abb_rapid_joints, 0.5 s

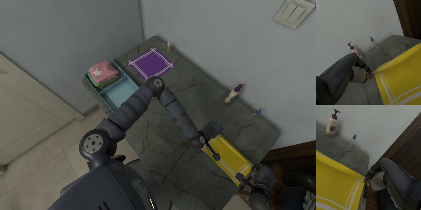R joints 75 55 -94 106 22 -40 78, 626 -205 78, 33 15 -93, 93 12 35, 0, tips 16 38 123, 17 52 124, 6 45 63, -10 43 56, -22 41 51. L joints 89 24 -111 109 22 -78 113, 583 37 84, 36 -6 -93, -93 -11 -35, 0, tips 15 -39 125, 16 -53 126, 6 -45 63, -10 -42 56, -22 -41 51. Torso joints 603. Base. Camera 208 27 876, 22 38 -90, 84 -54 -2
T_ROB_R: MoveAbsJ [74.6,55.3,-93.8,105.5,21.5,-40.5,78.0], vmax, fine, tool0;
T_ROB_R: g_MoveTo 0.0;
T_ROB_R: Set_thumb [15.7,37.7,122.8];
T_ROB_R: Set_index [16.7,52.2,123.6];
T_ROB_R: Set_middle [6.4,44.6,63.0];
T_ROB_R: Set_ring [-10.1,43.1,56.2];
T_ROB_R: Set_little [-22.0,41.4,50.8];
T_ROB_L: MoveAbsJ [88.7,23.7,-111.4,108.8,21.6,-77.9,112.9], vmax, fine, tool0;
T_ROB_L: g_MoveTo 0.0;
T_ROB_L: Set_thumb [14.7,-38.8,125.2];
T_ROB_L: Set_index [16.3,-53.1,126.1];
T_ROB_L: Set_middle [6.1,-44.9,62.7];
T_ROB_L: Set_ring [-9.8,-42.5,56.1];
T_ROB_L: Set_little [-21.8,-41.5,51.0];
Set_torso [603.1];
Set_base [0.0,0.0,0.0];

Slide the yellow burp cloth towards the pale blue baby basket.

T_ROB_R: MoveAbsJ [66.8,59.1,-91.6,111.5,5.1,-41.5,87.9], vmax, fine, tool0;
T_ROB_R: Set_thumb [17.1,48.8,118.6];
T_ROB_R: Set_index [18.7,40.3,118.5];
T_ROB_R: Set_middle [6.3,44.8,63.4];
T_ROB_R: Set_ring [-10.0,42.8,56.8];
T_ROB_R: Set_little [-21.5,41.5,51.2];
T_ROB_L: MoveAbsJ [85.9,21.7,-115.7,113.4,13.2,-85.4,119.8], vmax, fine, tool0;
T_ROB_L: Set_thumb [17.0,-60.0,116.8];
T_ROB_L: Set_index [20.5,-31.9,116.9];
T_ROB_L: Set_middle [6.1,-44.6,63.3];
T_ROB_L: Set_ring [-9.9,-42.1,56.1];
T_ROB_L: Set_little [-21.5,-41.5,51.0];
